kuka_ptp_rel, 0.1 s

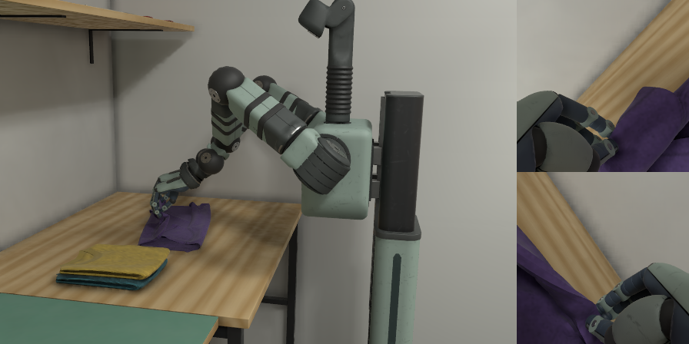R joints 126 25 2 95 -16 17 -38, 630 -267 33, 30 7 -95, 93 21 31, 0, tips 13 39 101, 14 51 105, 4 48 104, -10 43 102. L joints 129 -11 49 106 65 16 37, 522 15 75, 24 5 -97, -94 -23 -24, 0, tips 13 -43 101, 21 -48 106, 2 -44 105, -11 -40 102. Torso joints 595. Base. Camera -21 1416 497, 19 -96 -20, -98 -20 2

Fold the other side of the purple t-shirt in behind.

R: PTP_REL {A1 -0.32, A2 0.49, A3 -0.08, A4 0.42, A5 -1.11, A6 1.14, A7 -0.79}
L: PTP_REL {A1 -0.59, A2 -1.10, A3 -0.20, A4 0.49, A5 0.79, A6 0.71, A7 1.90}
